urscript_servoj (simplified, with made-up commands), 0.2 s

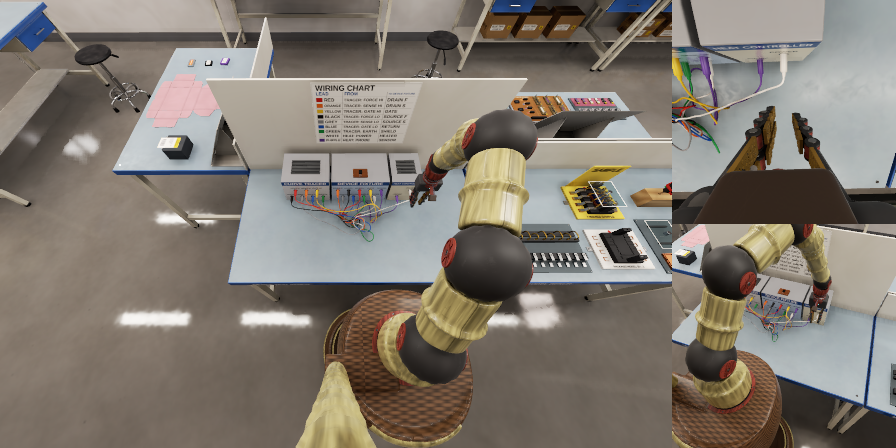R joints 17 32 39 77 2 29 -20, 621 -179 158, 4 0 -100, 1 -100 0, 26. Torso joints 415. Base. Head 0 63. Camera 43 189 1086, 45 0 -89, 0 -100 0
servoj([0.3034, 0.5654, 0.6798, 1.3380, 0.0368, 0.5116, -0.3449])
rq_move(204)
set_torso([0.415])
set_base([0.000, 0.000, 0.0000])
set_head([-0.0021, 1.1031])

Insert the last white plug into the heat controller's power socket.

servoj([0.3251, 0.4456, 0.7293, 1.4678, 0.0354, 0.4634, -0.3664])
rq_move(158)
set_base([0.000, 0.000, 0.0001])
